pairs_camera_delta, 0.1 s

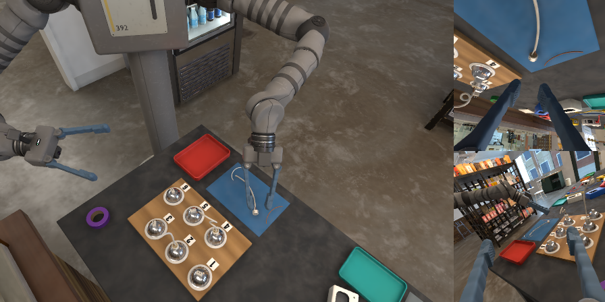R -335 1 721, 99 10 6, -6 91 -41, 124. L 88 143 754, -3 98 20, 100 2 3, 31. Camera 756, 4 -62 -78

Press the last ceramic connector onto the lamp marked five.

R: position x=+0 y=+0 z=+0 | L: position x=-1 y=+10 z=+20 rotation rx=-6.9 ry=-0.5 rz=+0.0
